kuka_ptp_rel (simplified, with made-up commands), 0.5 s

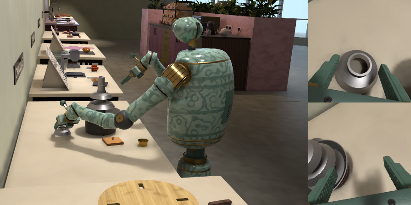R joints 61 33 -48 132 81 -128 100, 493 -123 266, 69 15 -70, 21 -98 -1, 83. L joints 45 16 -18 60 66 -57 -21, 696 202 44, 65 -43 -62, -55 -83 0, 70. Torso joints 344. Base. Camera -492 1874 708, 36 -90 -24, -92 -38 5

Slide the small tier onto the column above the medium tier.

L: PTP_REL {A1 1.51, A2 -1.32, A3 -0.24, A4 -3.97, A5 0.04, A6 1.91, A7 -2.59}
